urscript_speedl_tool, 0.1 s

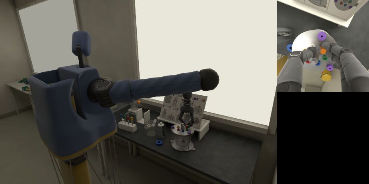R 355 762 1315, 0 100 0, 91 -1 -42, 9, tips 0 -18 176, 15 7 177, -15 19 178. Base. Camera 954, -2 33 95, 100 6 0

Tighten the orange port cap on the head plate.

speedl(in_tool([-0.004, 0.018, 0.001, -0.01, 0.01, 1.84]), a=5)
rq_move(255)
set_thumb([0.000, 0.000, 0.000])
set_index([0.000, -0.013, -0.013])
set_middle([0.000, 0.000, 0.000])
set_base([0.000, 0.000, 0.00])
